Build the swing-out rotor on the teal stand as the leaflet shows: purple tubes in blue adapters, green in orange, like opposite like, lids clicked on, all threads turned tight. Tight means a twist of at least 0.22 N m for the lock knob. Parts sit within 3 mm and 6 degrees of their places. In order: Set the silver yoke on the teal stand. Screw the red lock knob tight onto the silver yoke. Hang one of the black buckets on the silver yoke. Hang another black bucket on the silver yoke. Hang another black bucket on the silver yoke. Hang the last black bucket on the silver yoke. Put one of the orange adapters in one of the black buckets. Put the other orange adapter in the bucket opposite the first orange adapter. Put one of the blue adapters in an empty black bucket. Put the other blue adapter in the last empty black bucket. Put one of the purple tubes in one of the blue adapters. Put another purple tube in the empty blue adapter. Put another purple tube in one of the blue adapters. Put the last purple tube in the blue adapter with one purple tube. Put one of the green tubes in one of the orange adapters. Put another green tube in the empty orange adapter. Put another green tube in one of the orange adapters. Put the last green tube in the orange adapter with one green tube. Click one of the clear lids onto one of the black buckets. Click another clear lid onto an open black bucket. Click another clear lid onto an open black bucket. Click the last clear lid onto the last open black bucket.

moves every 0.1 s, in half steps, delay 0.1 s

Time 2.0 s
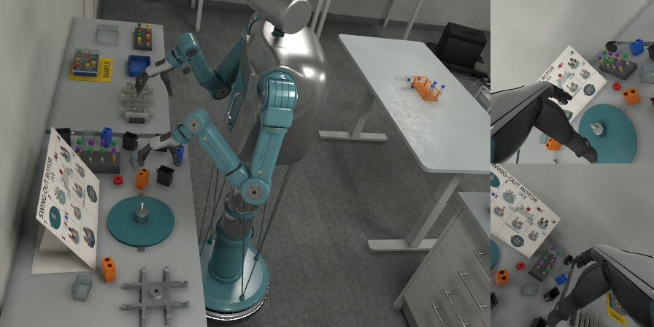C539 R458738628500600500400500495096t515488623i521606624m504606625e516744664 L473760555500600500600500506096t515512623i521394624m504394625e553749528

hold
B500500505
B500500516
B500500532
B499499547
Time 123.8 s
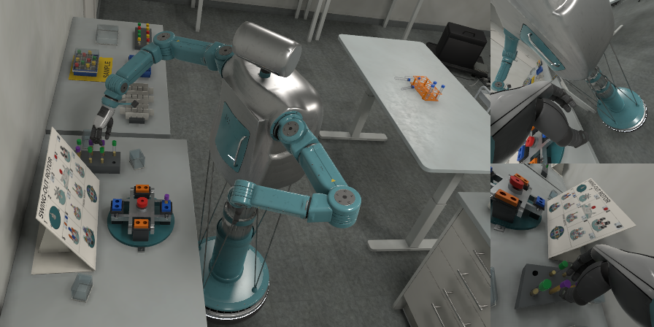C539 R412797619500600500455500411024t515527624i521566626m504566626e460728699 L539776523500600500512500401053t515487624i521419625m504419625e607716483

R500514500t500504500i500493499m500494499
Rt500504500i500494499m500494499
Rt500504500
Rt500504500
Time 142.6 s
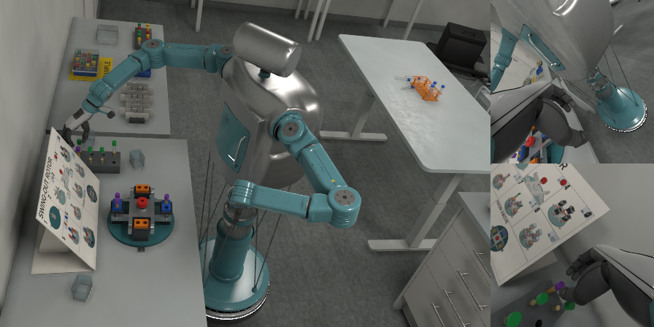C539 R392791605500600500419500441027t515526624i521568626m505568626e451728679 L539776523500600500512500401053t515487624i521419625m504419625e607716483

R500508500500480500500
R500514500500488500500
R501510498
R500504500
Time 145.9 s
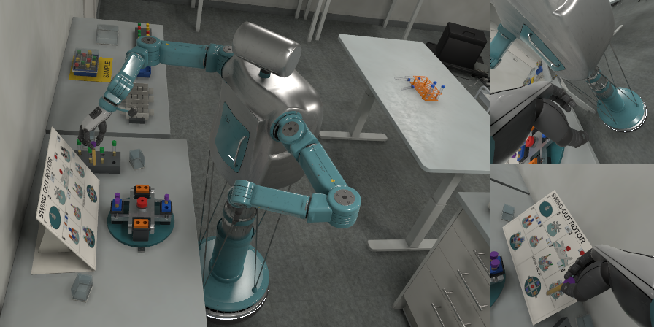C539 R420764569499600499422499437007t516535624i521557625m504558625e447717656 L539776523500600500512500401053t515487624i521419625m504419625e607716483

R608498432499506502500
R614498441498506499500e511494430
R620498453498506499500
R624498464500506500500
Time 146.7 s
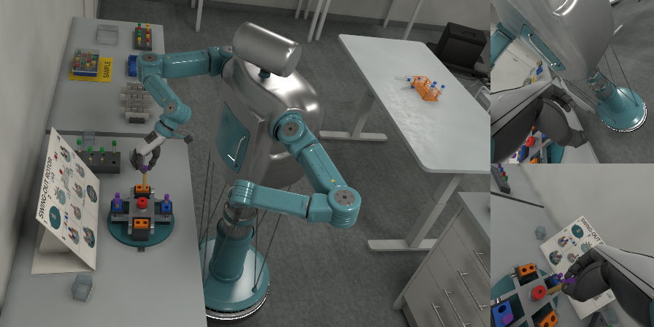C539 R466764549498600497417496444007t516535623i521557625m504558625e453718630 L539776523500600500512500401053t515487624i521419625m504419625e607716483

R582548485500504500500e534522446
R545556491t501511496i499492497
R517546498t501513496i499491497
R504528501t501509498i500494499m501496499
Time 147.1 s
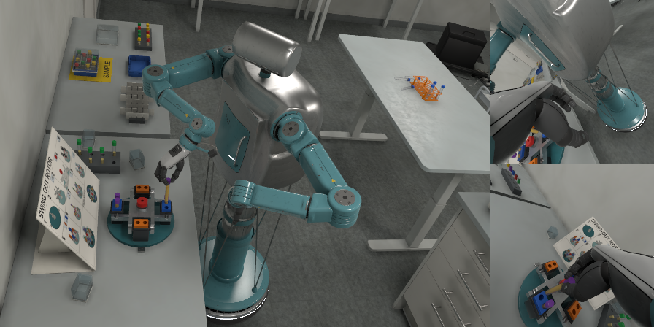C539 R484774546497600497416496446008t516535623i521557625m504558625e460724618 L539776522500600500512500401053t515487624i521419625m504419625e607716483

hold
Ri500494498
hold
hold
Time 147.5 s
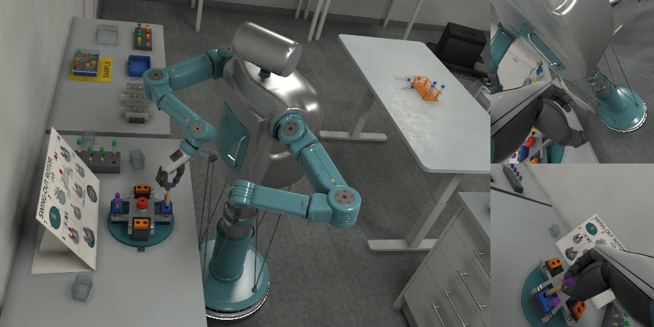C539 R484776546497600497416496446008t516534624i522557626m504558626e460725618 L539776523500600500512500401053t515487624i521419625m504419625e607716483

R497506498502500501500
R498512496506500502500
R500526497
R500542500
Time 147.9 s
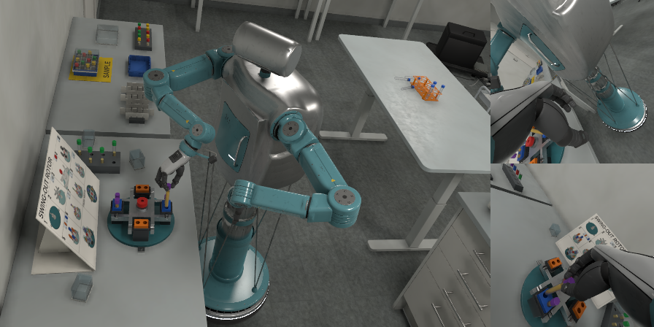C539 R484778546496600499416497446008t516534624i522557625m504558626e461726617 L539776523500600500512500401053t515487624i521419625m504419625e607716483

R499558502
R500566500
R500564500
R500554500e509546507
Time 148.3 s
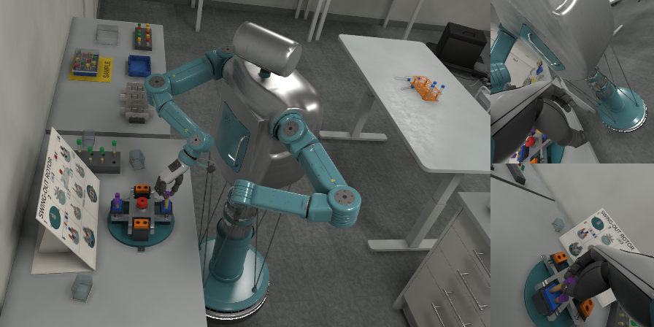C539 R484790546496600500416497446008t516534624i522557625m504558626e463733618 L539776523500600500512500401053t515487624i521419625m504419625e607716483

R500532500
hold
hold
hold
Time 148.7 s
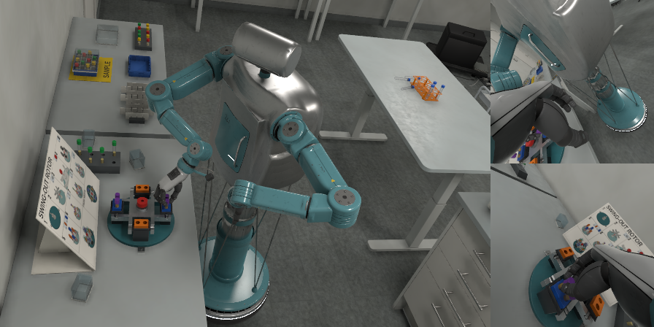C539 R484796546496600500416497446008t516534624i522557625m504558626e464737618 L539776523500600500512500401053t515487624i521419625m504419625e607716483

R500502500t501505499i499497499m500498499
Rt500501500i500499500m500499500
Rt500499500i500501500m500501500
R500496500t500499500i500502500m500502500
R500474500t500498500i500502500m500503500
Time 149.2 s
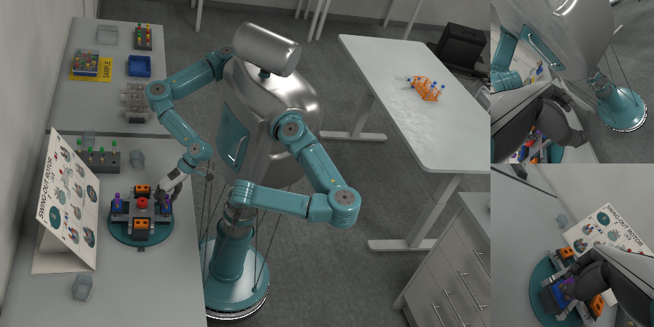C539 R484796546496600500416497446011t516533625i522558626m504559626e464737618 L539776523500600500512500401053t515487624i521419625m504419625e607716483

R495450504t500501500i500499500m500499500
R475432519t500496500i500505500m500505500
R452432536t500493500i500508500m500508500
R424452555t500494500e451464573
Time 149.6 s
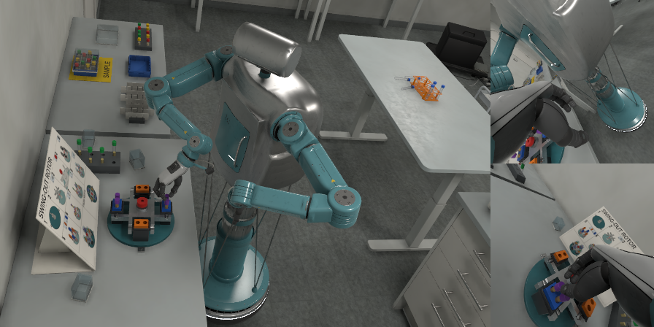C539 R482787547496600500416496446013t516532625i522559626m504560626e461733620 L539776522500600500512500401053t515487624i521419625m504419625e607716483

R407478567501500498500i499505500e448472596
R400496574e456484610
R398508576e467490611
R398512576m500500499e476490613
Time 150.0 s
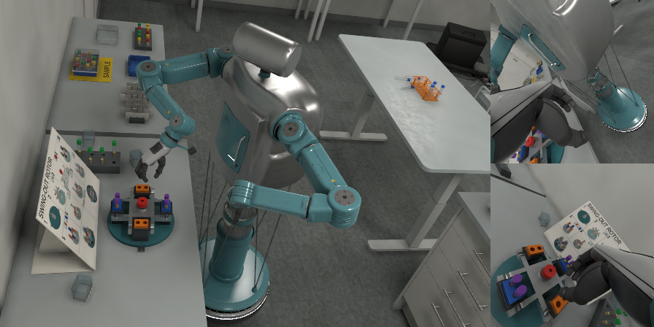C539 R464781561497600500416497446026t515526625i521567626m504568626e451728639 L539776523500600500512500401053t515487624i521419625m504419625e607716483

R398514576500500497500e485490607
R398514576e494490599
R398512576
R400512577
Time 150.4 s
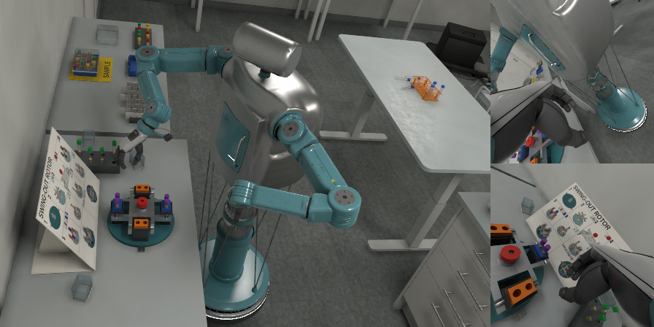C539 R440784578498600500416498446027t515526625i521567626m504568625e448725666 L539776523500600500512500401053t515487624i521419625m504419625e607716483

R401514575501502498500
R400514574e511488564
R398512576e511484554
R398512576500500500500
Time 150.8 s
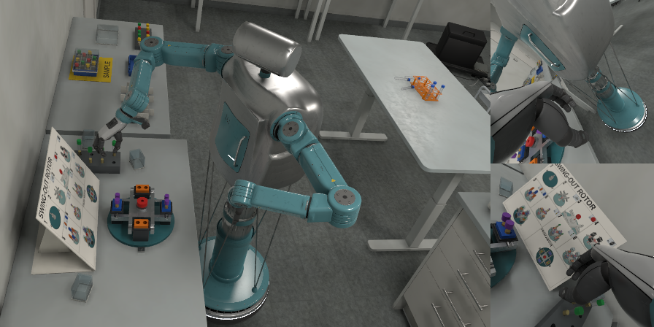C539 R419786594499600500416499446027t515526625i521567626m504568625e450723681 L539776523500600500512500401053t515487624i521419625m504419625e607716483

R400512574
R401512573498500499500
R407512567
R431514553500500500500
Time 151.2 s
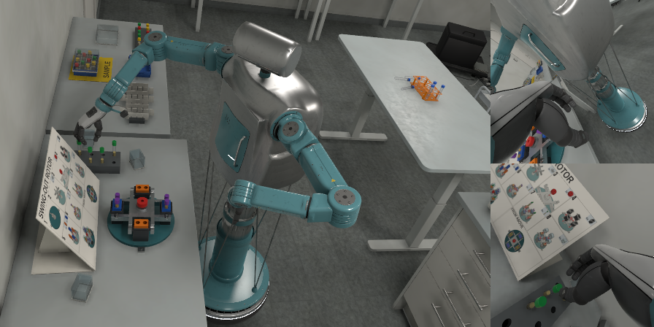C539 R398789610500600500416500446027t515526625i521567626m504568625e452723686 L539776523500600500512500401053t515487624i521419625m504419625e607716483

R456516534
R478514516
R492510504
hold
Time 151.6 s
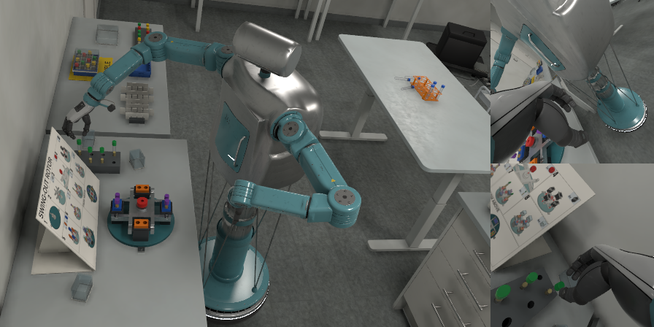C539 R390792616500600500416500446027t515526625i521567626m504568625e452724686 L539776523500600500512500401053t515487624i521419625m504419625e607716483

hold
hold
R504508498
R505518496
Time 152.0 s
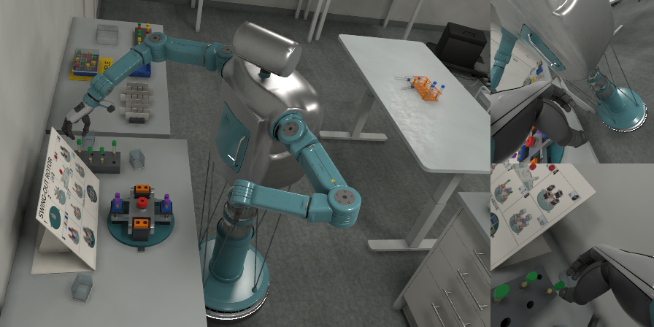C539 R390792616500600500416500446027t515526625i521567626m504568625e452724686 L539776523500600500512500401053t515487624i521419625m504419625e607716483

R504522495
R501522498t500503500i500497500m500498500
R500522500t500506500i500494500m500496500
R500522500m500496500
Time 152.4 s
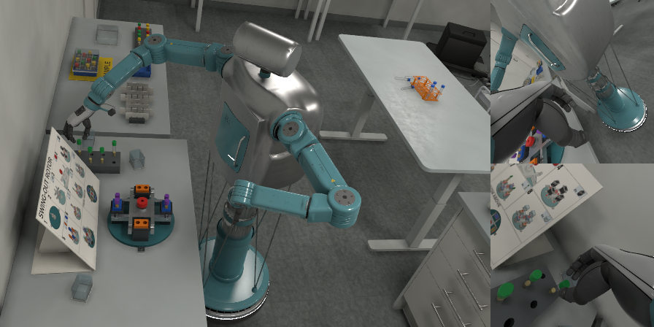C539 R390796616500600500416500446026t515526625i521567626m504568625e452726685 L539776523500600500512500401053t515487624i521419625m504419625e607716483

R500516500t500505500i500494500m500495500
Rt500505500i500494500m500495500
Rt500505500i500495500m500495500
Rm500495500
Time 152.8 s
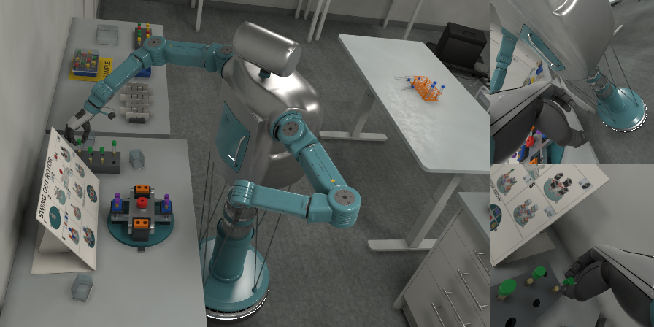C539 R390799616500600500416500446013t516533625i521560626m504562625e452727684 L539776523500600500512500401053t515487624i521419625m504419625e607716483

Rt500502499i500497499m500501500
Rt500507497i500494497m500499499
Rt501513496i500491497m500498499
Rt501515495i499490496m500496498
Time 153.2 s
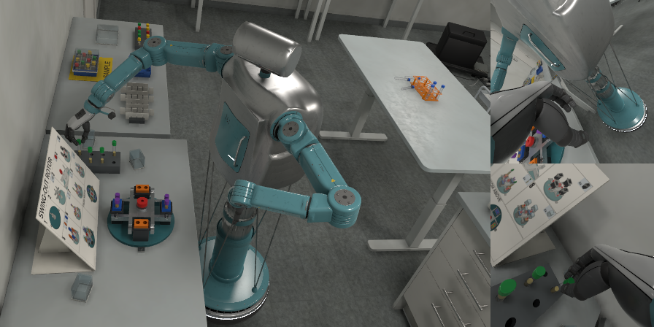C539 R390799616500600500416500446010t515534625i521558626m504560625e452727684 L539776523500600500512500401053t515487624i521419625m504419625e607716483

Rt502514496
R500486500i499490496e497486500
R500462500i499490497
R500428500
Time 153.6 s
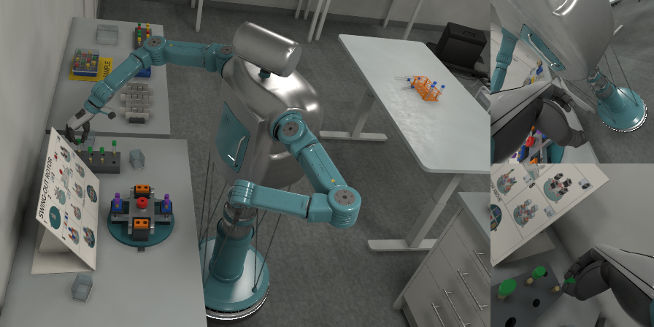C539 R390797616500600500416500446008t515536624i521557625m504560625e452725685 L539776523500600500512500401053t515487624i521419625m504419625e607716483

R501400498m501496499
R508384493t503514495
R525388484t503515495i499489496
R547410468m500495498e503460510
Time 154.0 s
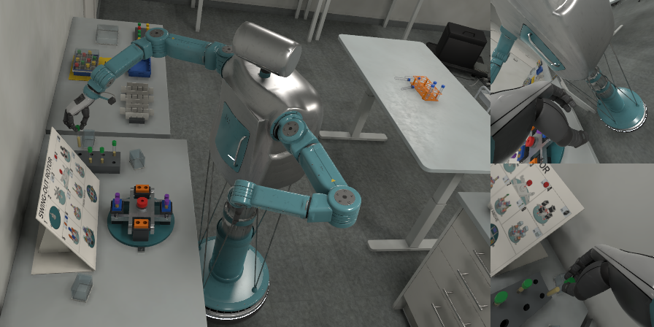C539 R391777615499600500416499446008t515536624i521557626m504560625e452717689 L539776523500600500512500401053t515487624i521419625m504419625e607716483

R575442449
R593472438500500500500
R603498433499500502500
R604510431
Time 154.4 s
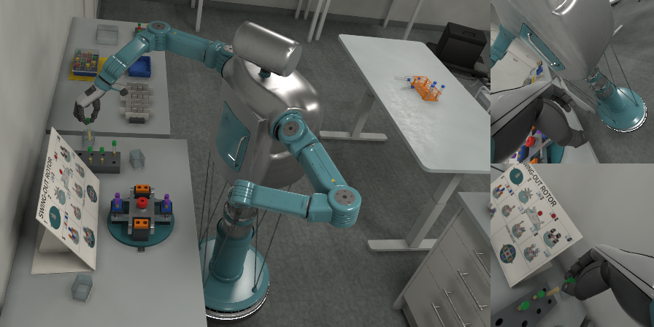C539 R408766604499600500416499446007t515536624i521557626m504559625e452714687 L539776523500600500512500401053t515487624i521419625m504419625e607716483

R605516430e484504455
R605516430497500500500e483504447
R605516430e483506437
R605514432
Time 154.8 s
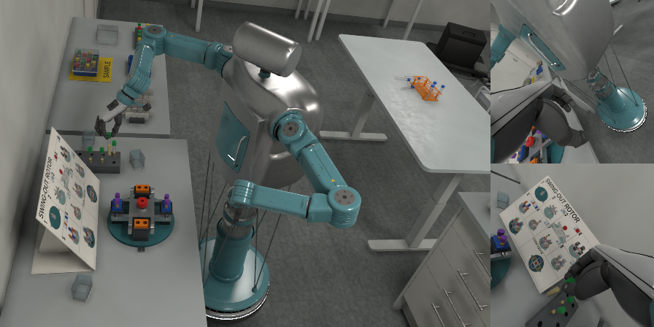C539 R427769591498600498416497446007t515536624i521557626m504559625e449715679 L539776523500600500512500401053t515487624i521419625m504419625e607716483

R605516432500498500500
R604516431499498502500
R601514431e501516397
R586516445e507514409
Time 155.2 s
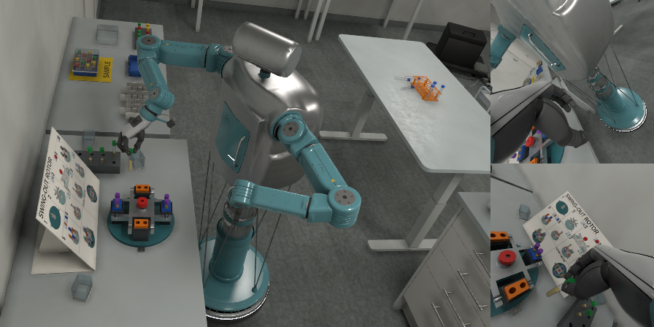C539 R452772575497600497416496446007t515536624i521557626m504559625e447719656 L539776523500600500512500401053t515487624i521419625m504419625e607716483

R561518461499500502500e509514433
R533518477
R512512491
hold
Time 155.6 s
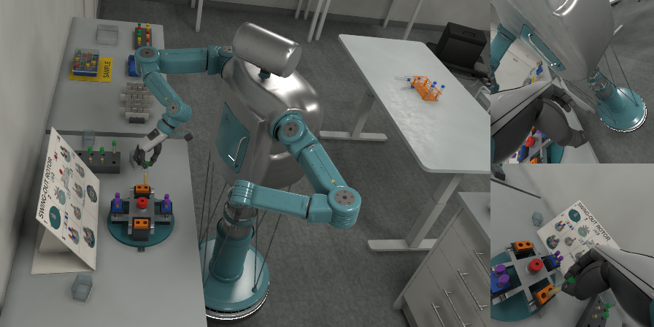C539 R462775568496600497416495446007t515536624i521557626m504559625e448721646 L539776523500600500512500401053t515487624i521419625m504419625e607716483

R500502500
hold
R500500500
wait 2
R500504500498500499500
R498512499
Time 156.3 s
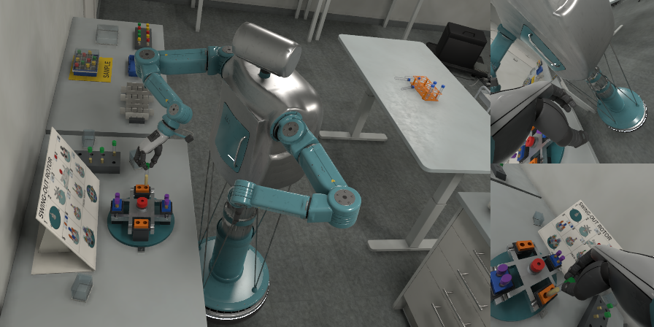C539 R463776568496600497416495446007t515536624i521557626m504559625e448722646 L539776523500600500512500401053t515487624i521419625m504419625e607716483

R500528500
R500542500
R500558500
R500564500
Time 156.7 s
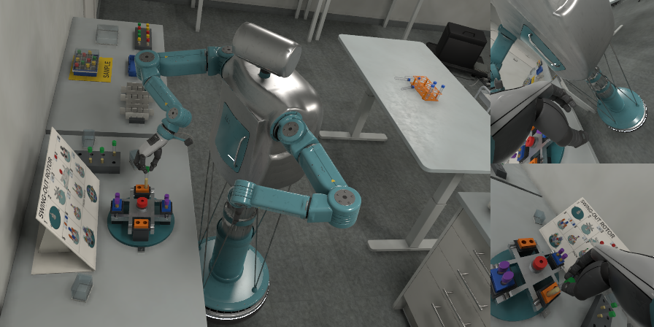C539 R463781568497600496416495446007t516536624i521557626m504559625e449725646 L539776523500600500512500401053t515487624i521419625m504419625e607716483

R502564501t501514495e507530498
R500554500
R500532500
hold
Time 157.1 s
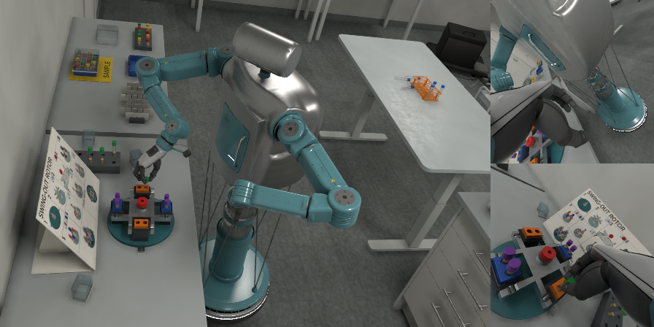C539 R463795568497600496416495446007t515536624i521557626m504559625e450732646 L539776523500600500512500401053t515487624i521419625m504419625e607716483

hold
hold
R500500500t501507498i500494498m500498499
R500502500t501500500i500499500m500499500
Rt500499500i500501500m500501500
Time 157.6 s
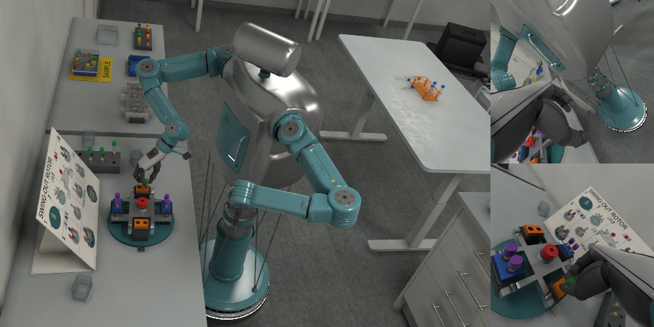C539 R463795567497600496416495446008t515535624i521557626m504559625e450732646 L539776523500600500512500401053t515487624i521419625m504419625e607716483

R500496500t500499500i500502500m500502500
R500476500t500499500i500502500m500503500
R495454504t500501500i500499500m500500499
R477440513501498498500t500496500i499506500m500505500
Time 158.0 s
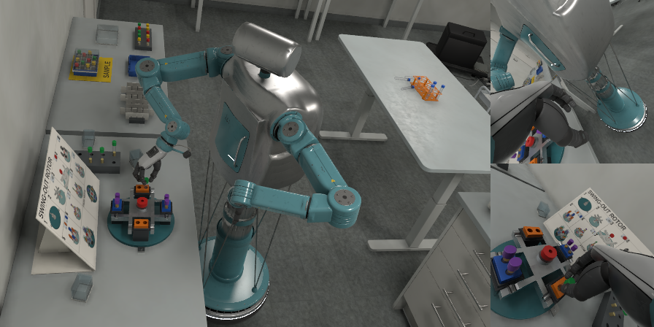C539 R463792567497600496416495446012t515533625i521560626m504562625e450732646 L539776523500600500512500401053t515487624i521419625m504419625e607716483

R456440527t500492500i500509499m500508500e485452546
R430460545501494498500m500507501e487454573
R412486558501492498500i501505500m500503501
R401504565501492498500
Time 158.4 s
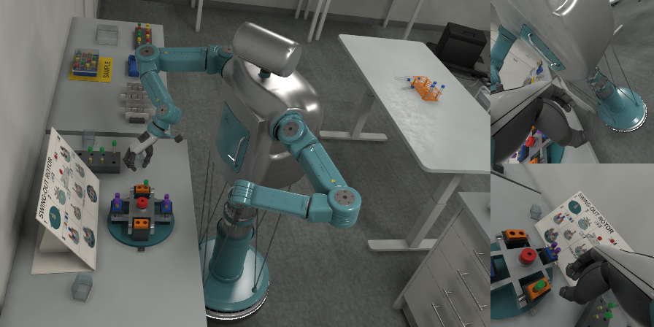C539 R452783574498600497418496443026t515527625i521567625m504569625e447723656 L539776522500600500512500401053t515487624i521419625m504419625e607716483

R400512567501492498500
R399516566503492500500i500499500
R400518564503492500500e511488564
R401518565501492498500e513488555
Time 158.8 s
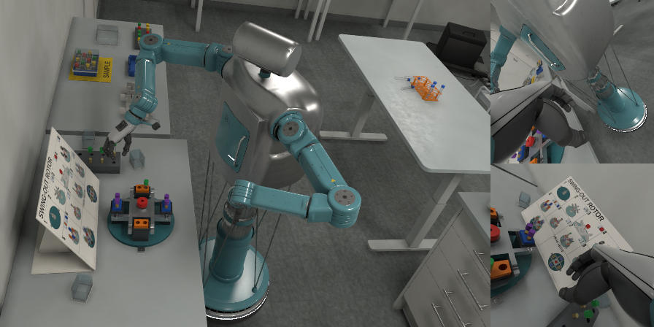C539 R431785588499600498421498438028t515526624i521568626m504568626e449721675 L539776523500600500512500401053t515487624i521419625m504419625e607716483

R401514565501492498500e511488544
R404516562501492498500
R410516557503494500500
R433516544502496501500
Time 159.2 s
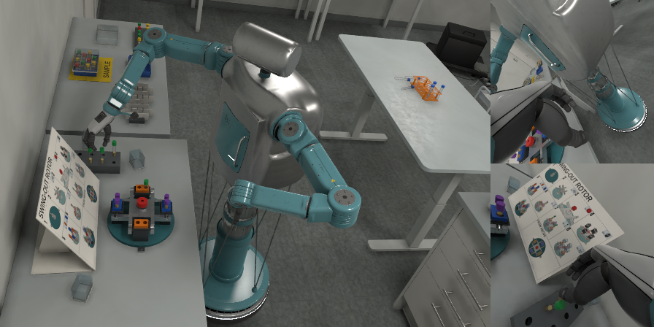C539 R411789602500600499425500434028t515525624i521568626m504568626e451719684 L539776523500600500512500401053t515487624i521419625m504419625e607716483

R458516528500496500500
R479514514
R494510505
R500506500502500501500
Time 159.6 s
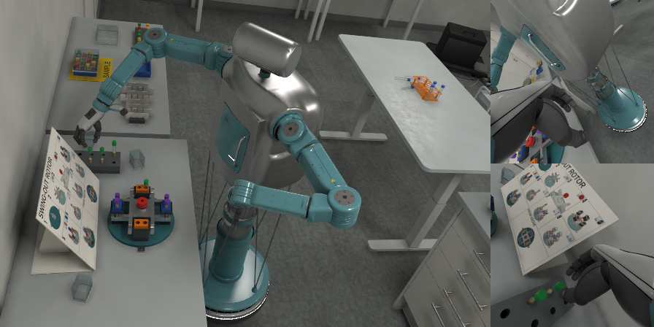C539 R402792607501600499427500432028t515525625i521568626m504568626e451720685 L539776523500600500512500401053t515487624i521419625m504419625e607716483

hold
hold
hold
R502508497
R504518495
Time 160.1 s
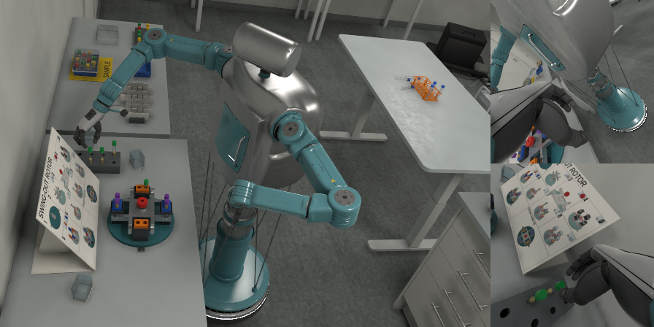C539 R403792607500600500427500432028t515525625i521568626m504568626e451720685 L539776523500600500512500401053t515487624i521419625m504419625e607716483

R502522497
R501522498t500503500i500496500m500496500
R500524500t500506500i500494500m500494500
R500522500i500494500m500494500
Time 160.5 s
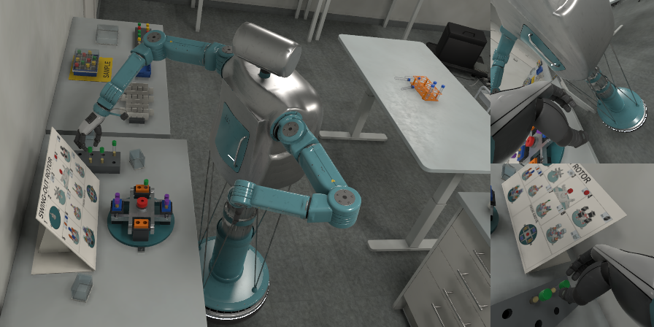C539 R403797606500600500427500432025t515527625i521566626m504567626e451723684 L539776523500600500512500401053t515487624i521419625m504419625e607716483

R500514500t500505500i500494500m500494500
Rt500505500i500494500m500494500
Rt500505500m500494500
Rt500505500m500496499
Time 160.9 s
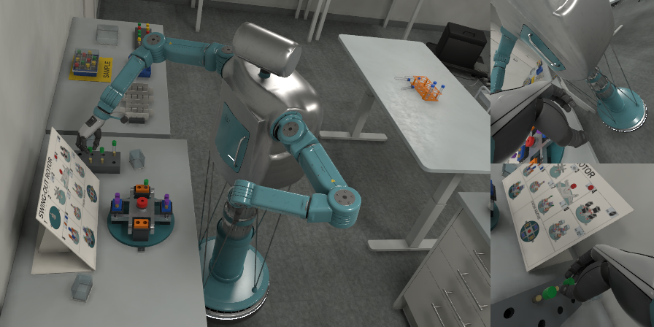C539 R403799606500600500427500432011t515533625i521559626m504559626e451723683 L539776523500600500512500401053t515487624i521419625m504419625e607716483

Rt500505498i500496498
Rt501511496i499492497m501496497
Rt501512496i499492497
Rt501513495i499492497
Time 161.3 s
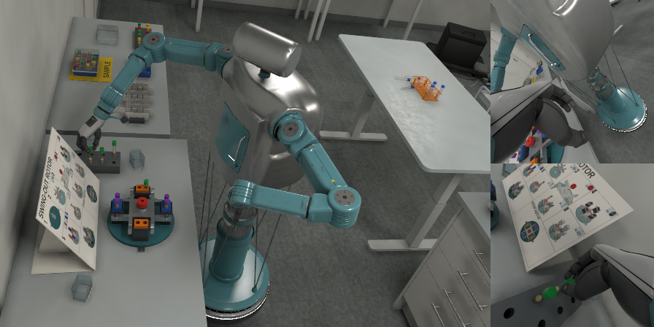C539 R403799606500600500427500432009t516534624i521557625m504558626e451723683 L539776523500600500512500401053t515487624i521419625m504419625e607716483

Rt501512496m500495498
R500486500t500509497i500494498m500496498
R500460500e499474507
R500424500
